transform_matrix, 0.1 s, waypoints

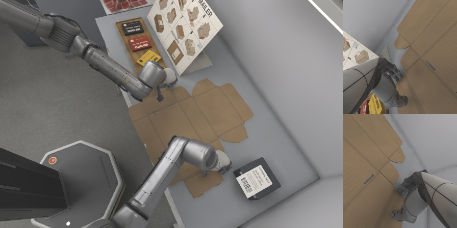R 635 -290 823, -12 -30 -94, 99 -1 -13, 49, tips 13 18 134, 24 84 135, 6 83 135, -11 84 131. L 609 132 823, -16 29 -94, -98 -12 13, 49, tips 13 -19 134, 24 -85 135, 6 -83 136, -11 -84 131. Base. Camera 361 -311 1622, 26 34 -90, 90 -42 10
right matrix: -0.030 0.992 -0.122 0.635 0.952 -0.009 -0.305 -0.290 -0.303 -0.125 -0.945 0.823; gripper: 0.049; thumb: 0.013 0.018 0.134; index: 0.024 0.084 0.135; middle: 0.006 0.083 0.135; ring: -0.011 0.084 0.131
left matrix: 0.080 -0.984 -0.158 0.609 -0.948 -0.124 0.292 0.132 -0.307 0.127 -0.943 0.823; gripper: 0.049; thumb: 0.013 -0.019 0.134; index: 0.024 -0.085 0.135; middle: 0.006 -0.083 0.136; ring: -0.011 -0.084 0.131
base: 0.000 0.000 0.000

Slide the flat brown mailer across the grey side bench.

right matrix: -0.043 0.990 -0.134 0.605 0.951 0.000 -0.308 -0.288 -0.305 -0.141 -0.942 0.819; thumb: 0.013 0.018 0.133; index: 0.025 0.083 0.135; middle: 0.006 0.082 0.135
left matrix: 0.088 -0.981 -0.173 0.587 -0.947 -0.136 0.290 0.135 -0.308 0.138 -0.941 0.819; gripper: 0.048; index: 0.025 -0.082 0.135
base: 0.000 -0.001 0.000
